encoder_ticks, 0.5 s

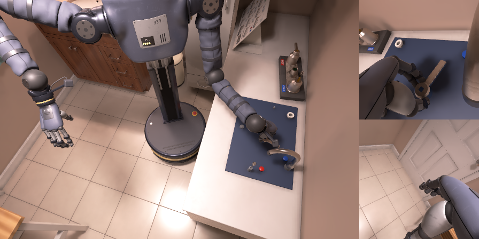R joints 22 123 -52 138 52 -23 61, 352 -410 322, 0 0 -100, 100 0 0, 96, tips 15 -12 123, 21 106 124, 4 106 125, -13 107 122, -28 104 102. L joints 17 2 14 83 -36 -97 90, 482 410 75, 9 -5 -99, 31 -95 7, 25, tips 15 -27 125, 24 -67 126, 6 -66 125, -10 -41 57, -21 -40 52. Torso joints 834. Base. Camera 800 0 1011, -49 3 -87, 21 97 -8
2302,3442,1456,3615,2635,1789,2743,96,15,-12,123,21,106,124,4,106,125,-13,107,122,-28,104,102,2236,2068,2208,2994,1642,948,3074,25,15,-27,125,24,-67,126,6,-66,125,-10,-41,57,-21,-40,52,834,0,0,2048

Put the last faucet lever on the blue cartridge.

2304,3440,1453,3614,2631,1789,2744,96,15,-12,123,21,106,124,4,106,125,-13,107,122,-28,104,102,2011,2239,2263,3229,1904,1033,2865,10,18,-50,118,22,-53,122,6,-57,121,-11,-42,56,-22,-41,51,835,0,0,2048
